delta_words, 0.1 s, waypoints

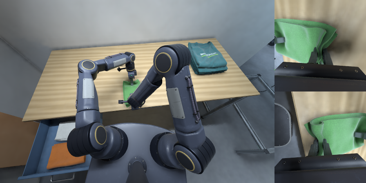R -27 733 328, -6 92 39, -13 -39 91, 15. L -45 735 500, 6 92 -38, -13 39 91, 17. Base. Head 6 60. Camera 1554, 0 87 50, 100 0 0

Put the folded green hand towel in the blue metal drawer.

R down 1 tipaway 0 close 8 L down 4 near 1 tipaway 1 close 8 B500500499 E501500
